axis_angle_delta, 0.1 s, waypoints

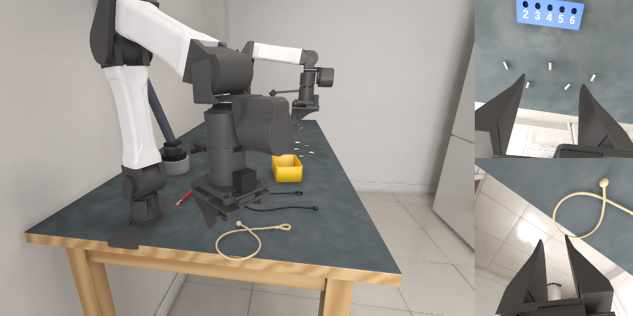R 258 -395 925, 3 0 -100, 65 76 2, 30. L 397 293 968, -4 -2 -100, 2 100 -2, 75. Camera 372 -773 1171, -18 93 -32, 98 18 -2

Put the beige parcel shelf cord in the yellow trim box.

right position: -1.2 0.8 -4.9
left position: 0.0 0.0 0.0
